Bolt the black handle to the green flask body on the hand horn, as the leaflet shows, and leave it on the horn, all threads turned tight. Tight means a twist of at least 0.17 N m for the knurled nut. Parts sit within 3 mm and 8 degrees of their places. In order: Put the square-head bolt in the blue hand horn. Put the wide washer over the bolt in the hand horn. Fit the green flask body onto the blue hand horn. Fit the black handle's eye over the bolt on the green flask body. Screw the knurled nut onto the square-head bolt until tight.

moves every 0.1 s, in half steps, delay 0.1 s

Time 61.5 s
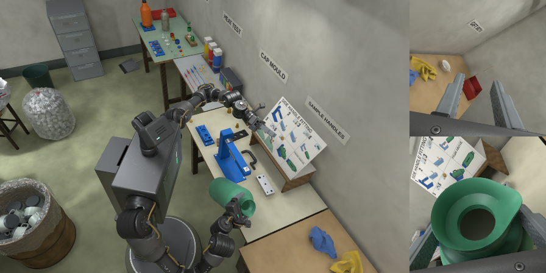C549 R560794400558541570529571435101e496809315 L593741462572510432459427445036e512759558

L531548529485474524500
L529544529485474522500
L529542531485472522500
L527538531485470520500
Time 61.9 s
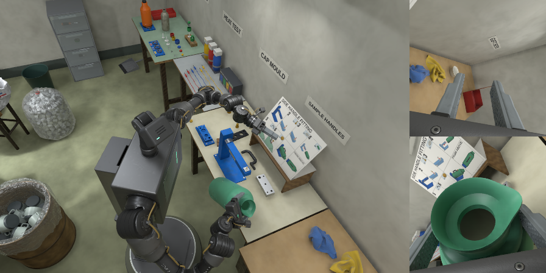C549 R560794400558541570529571435101e496809315 L600751468582516445482416449036e512762557

L525534533483470520500
L523530533482472518500
L523528533480472519500
L523522533478470517500
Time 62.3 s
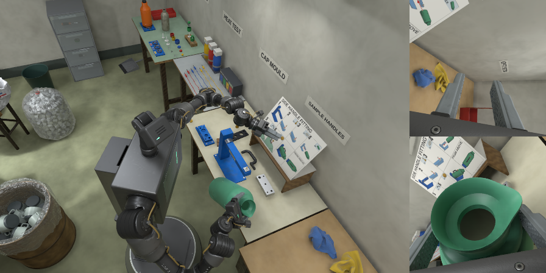C549 R560794400558541570529571435101e496809315 L605758475589523460505409459036e513764556

L523516531478470515500
L523510529478472515500
L523504527476474513500
L521496525474474511500
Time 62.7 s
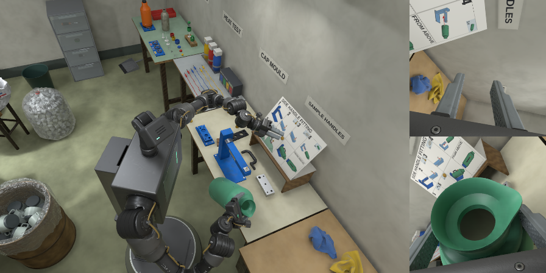C549 R560794400558541570529571435101e496809315 L610762482593528475522405477036e517765553

L521492523472474511500
L519488520476478509500
L514486516478482505500
L510490512484486504500
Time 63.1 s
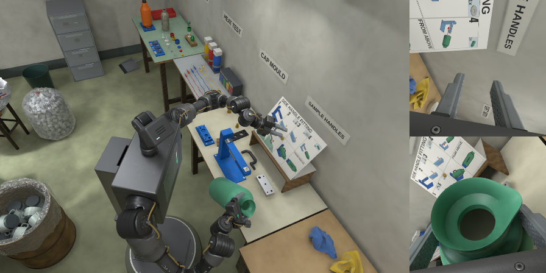C549 R560794400558541570529571435101e496809315 L615761487594531486531405499036e522763551

L506492508488490502500
L504496504494494502500
hold
hold
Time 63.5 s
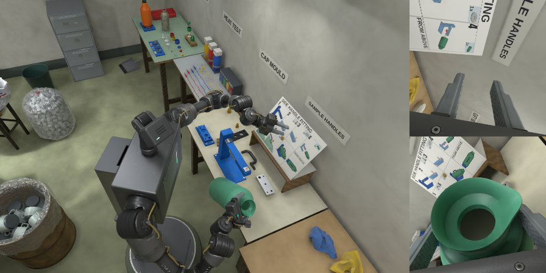C549 R560794400558541570529571435101e496809315 L616759489594532490533406511036e525762549

hold
L502498506494494502500
L508498512486486504500
L512500516478482507500
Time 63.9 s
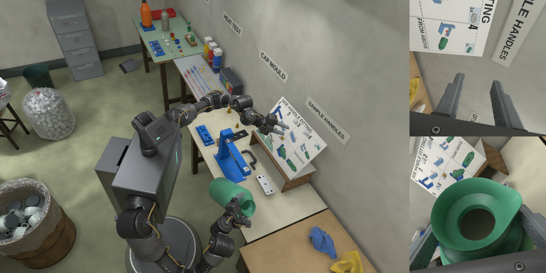C549 R560794400558541570529571435101e496809315 L617759490594533492534407514036e527762548

L512506518474478511500
L513514522472476515500e528480487
L511522522472478515500e520468491
L509530520472478517500e516466498
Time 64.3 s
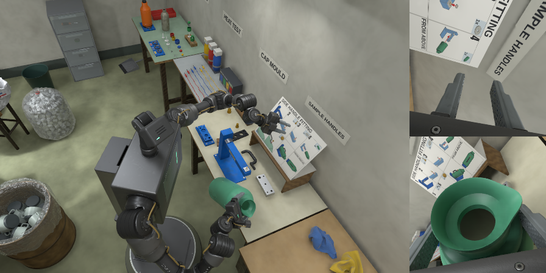C549 R561794400558541570529571435101e496809314 L620761493592540500537415537036e531758545

L507536520474480519500e512470498
L505542520475480521500e510474498
L503548522475480521500e504478502
L499552522475480521500e502482500
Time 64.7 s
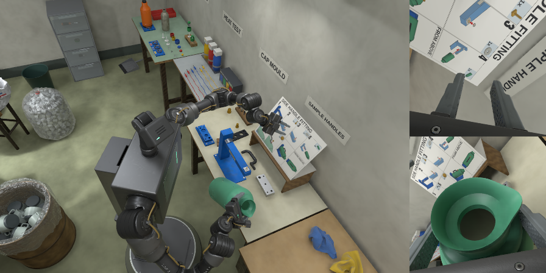C549 R560794400558541570529571435101e496809315 L621768497586550504540427555036e533753545

L497556524477478523500e504482502
L493558524477478523500e502480502
L491558524479478523500e500478506
L487562526479478523500e496480508
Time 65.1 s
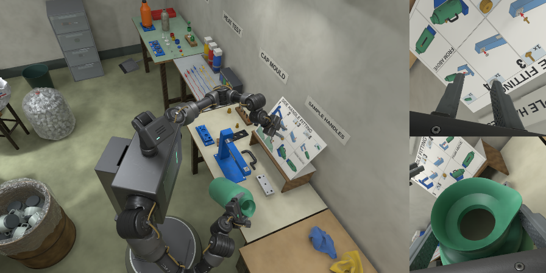C549 R560794400558541570529571435101e496809315 L621780502577564507540445573036e533750546

L483566528481476522500e496484508
L479568531483474522500e498482506
L477570531483474522500e498490504
L475572533483474522500
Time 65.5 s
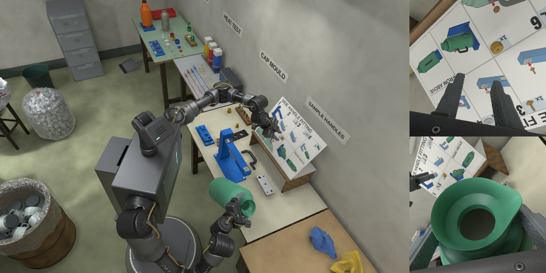C549 R560794400558541570529571435101e496809315 L617794508564576509534462586036e533746547

L471574533485474522500
L469572535485474522500
L467570535485472522500
L463568537487472520500
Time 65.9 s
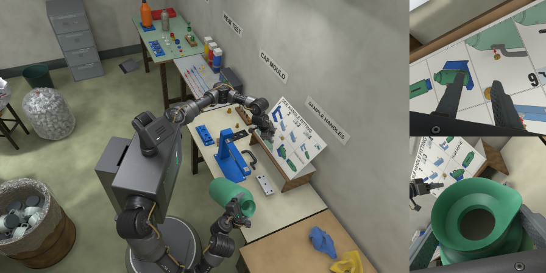C549 R560794400558541570529571435101e496809315 L612809515549587510521477595036e532748547

L461568535487472520500
L459566537487470520500
L457564537487470520500
L455564539489470520500
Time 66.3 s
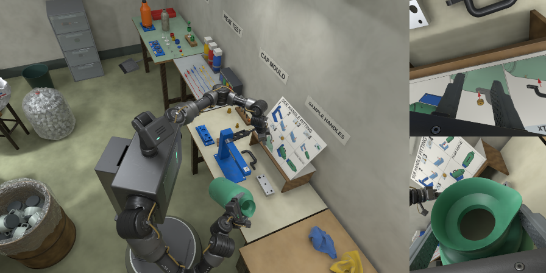C549 R560794400558541570529571435101e496809314 L604823523533594509503489599036e530752548

L453564541489468520500
L451564539488468518500
L449566539490468518500
L449568539490470518500
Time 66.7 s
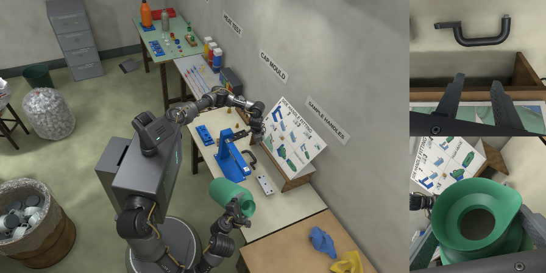C549 R561794400558541570529571435101e496809314 L593839532516599506478498598036e527757549

L451574537490470518500
L459572533490474516500
L467568525492478512500
L480554515496488508500
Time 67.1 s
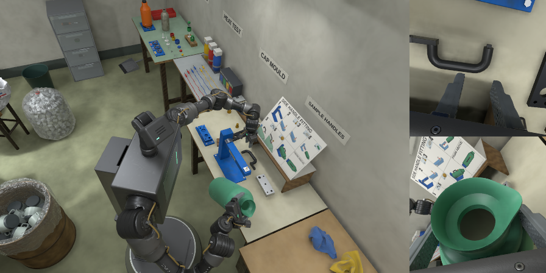C549 R560794400558541570529571435101e496809314 L584852539504600502461500592036e526762548

L490542506498494504500
L496522502
L498508500
hold
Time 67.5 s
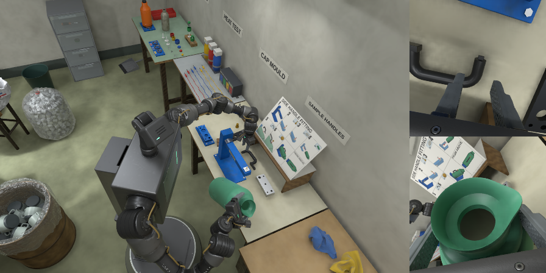C549 R561794400558541570529571435101e496809314 L582861541500600499455501589036e527766545

hold
L500516500
L500536500502500500500e510512486
L498550500
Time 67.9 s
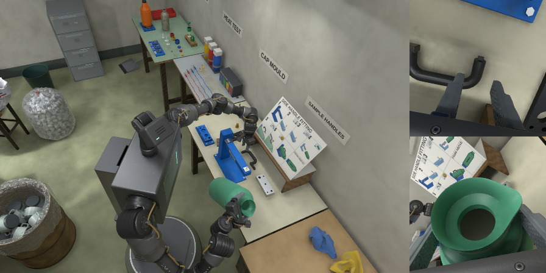C549 R560794400558541570529571435101e496809315 L582864541500600500455501589036e527767545

L498552500
L498544500
L500534500
L500522500
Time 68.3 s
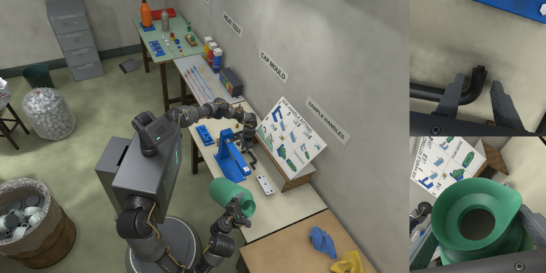C549 R561794400558541570529571435101e496809315 L581873541500600500455500589036e529772541

L500514498
hold
hold
L498500500
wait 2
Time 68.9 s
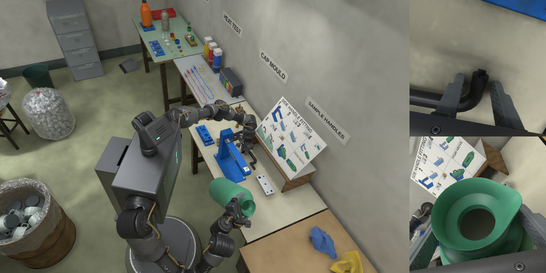C549 R560794400558541570529571435101e496809315 L581876541500600500455500589036e530774539

L500498500500500500473
hold
hold
hold
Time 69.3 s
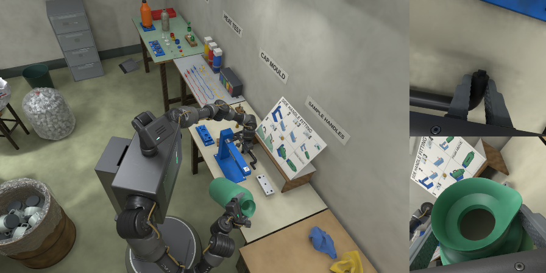C549 R560794400558541570529571435101e496809315 L581876541500600500455500589018e530774539

hold
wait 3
R506500490 L500488500
R515500480502496500500 L500476500
R527496465502494502500 L500458500
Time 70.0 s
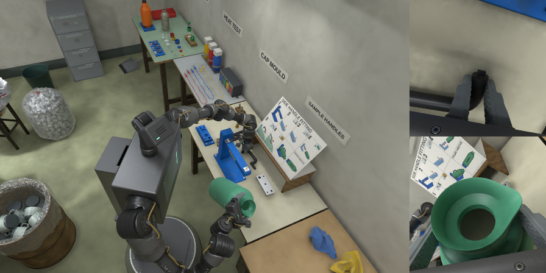C549 R561794399558541571529571435101e496808313 L582875541500600500455500589017e530772540

R537490457504494502500 L500444496
R553474451508494504500 L504428492
R565464452514494508500 L508418482
R577464456522496511500 L511416472
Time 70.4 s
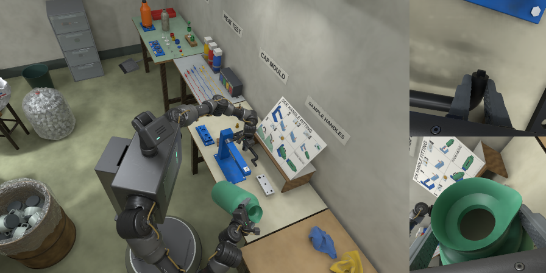C549 R569792392554540574531573439101e498804308 L582864540500600500455500589017e528768544

R583478462528498513500 L517416466
R585498466530498515500 L519418462e518452502
R583518470530500515500 L517418462e522440501
R575542476528502515500 L511416470e520432503
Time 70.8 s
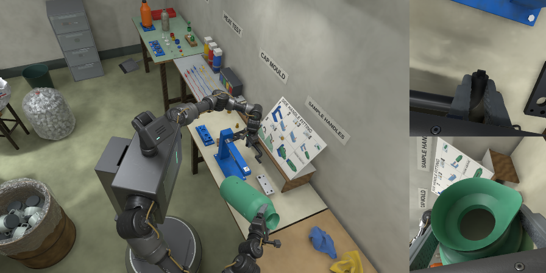C549 R586788384548530582525585454101e505798307 L585847534500600500455500589017e529759546

R566560480526502515500 L502416482e510434508
R556572487526504515500 L486416504e487432522
R550580489524504513500 L469424529e471440533
R542588497524506513500 L455442549e451448541
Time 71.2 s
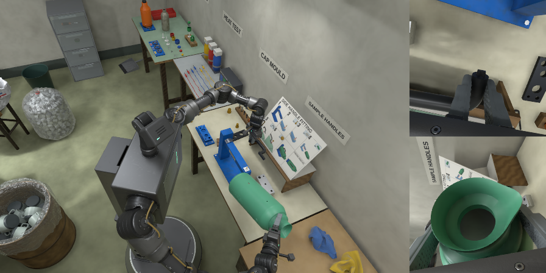C549 R600799379546518587515595473101e509798312 L586829530500600501455500589017e531745549

R538586499524506513500 L449456559e445452541
R530582507522508513500 L451470559e445462535
R526570509518508512500 L459478555e453468531
R518562514516506510500e545470541 L465484545e461480523
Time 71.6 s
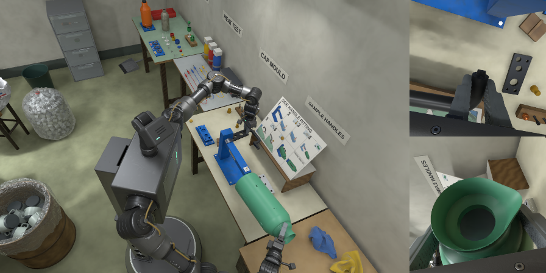C549 R609816379548507587506599489101e514796319 L576819541500600500455500589017e520735557

R514548512514504508500 L469486537e467488521
R510534512510504506500 L477490529e476492513
R506526508506504504500 L485494520
R502512502 L492494510
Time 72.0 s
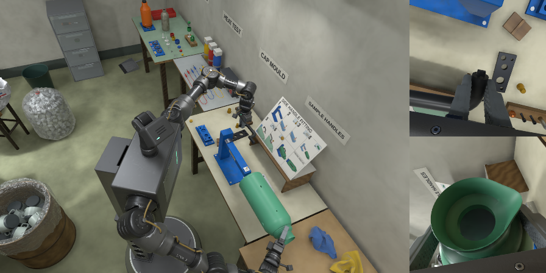C549 R612827382551501586501600498101e523789327 L570817549500600500455500589017e513732561

hold
hold
R500498500504500502500
hold
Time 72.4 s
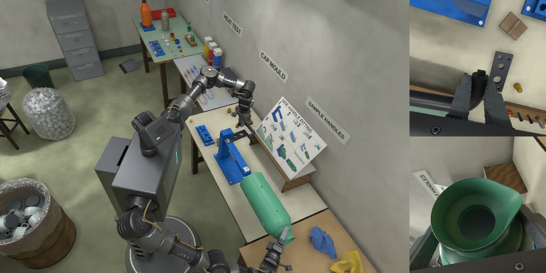C549 R612829382552501585500600499101e524789329 L569816550500600500455500589017e512732562

R498498502
hold
Re490510490
Re481518480
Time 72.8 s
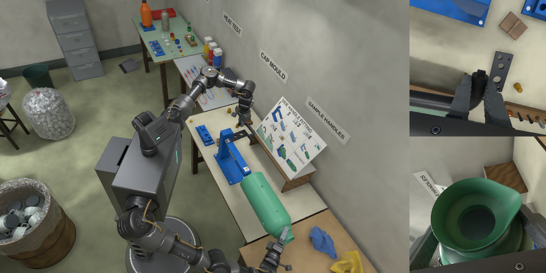C549 R612829382552500585500600500101e524789329 L569816551500600500455500589017e512732562

Re477522479
Re481518478
Re485512480
R496498508
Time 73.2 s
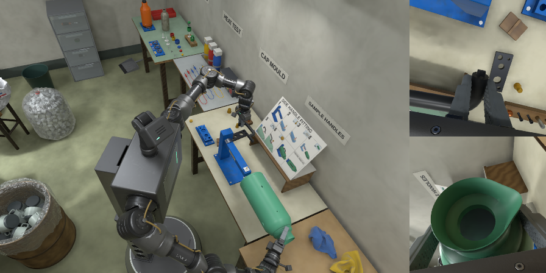C549 R612829382552500585500600500101e520792325 L569816550500600500455500589017e512732562

R491496522
R483496538504498500500
R475494553
R468496569504498500500
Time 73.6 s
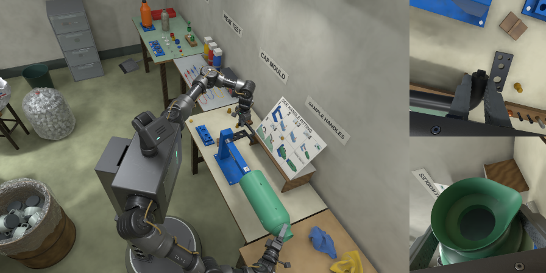C549 R611828386552500586500600500101e516796324 L569816550500600500455500589017e512732562

R462496581
R458498589
R460498589
R458500589
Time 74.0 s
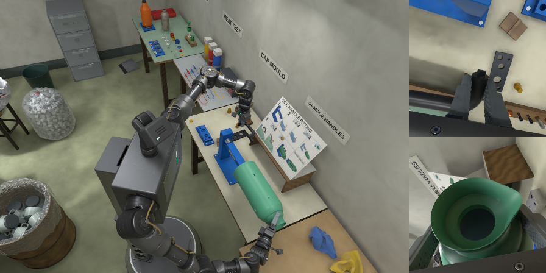C549 R604828402551499586500600501101e509804329 L569816551500600500455500589017e512732562

R458500589
R460500587
R458500589
R460500587
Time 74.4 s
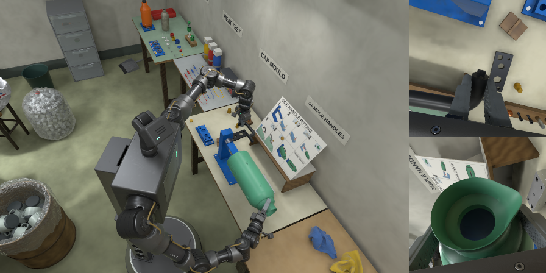C549 R595829421551499586500600501101e503811337 L569816551500600500455500589017e512732562

R460500589
R462502581
R466506569
R473506553
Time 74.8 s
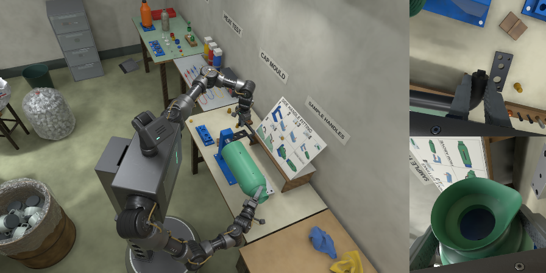C549 R587829439551499586500600501101e498815348 L569816551500600500455500589017e512732562

R481506542
R487506528
R490502518
R494500508
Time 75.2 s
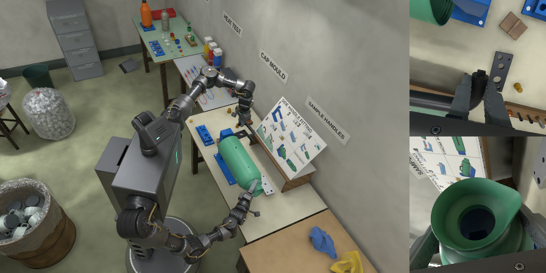C549 R583831449551499586500600501101e496816354 L569816551500600500455500589017e512732562

hold
hold
R500498500
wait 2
R498500502
R498504504
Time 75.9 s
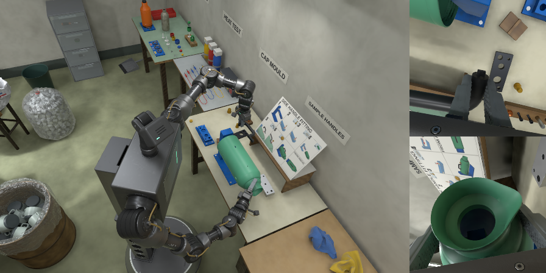C549 R582831450551499586500600501101e496816355 L569816551500600500455500589017e512732562

R498504504
R500502504
R500502502500500502500
R498504500
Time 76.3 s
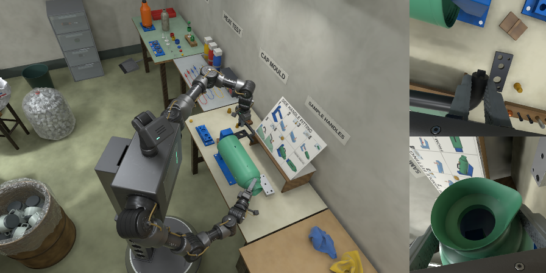C549 R582832451551499586500600501101e496816356 L569816551500600500455500589017e512732562

R498504498
R498504498
R500504498
R500504500
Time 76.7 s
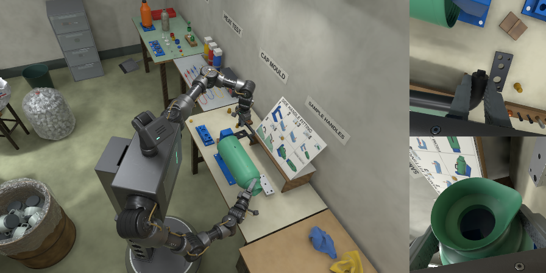C549 R582833451551500586499600500101e496816356 L569816551500600500455500589017e512732562

R500502500
R500504500
R498506500
R498508500
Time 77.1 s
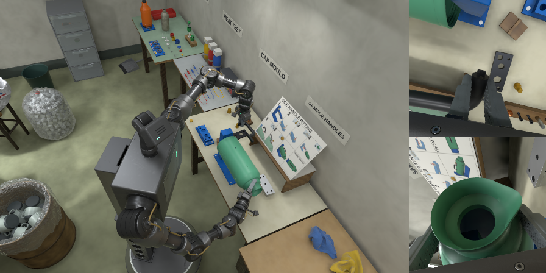C549 R582834451551500586499600500101e496816356 L569816551500600500455500589017e512732562

R498510498
R500510498502500500500
R500510500
R500510500
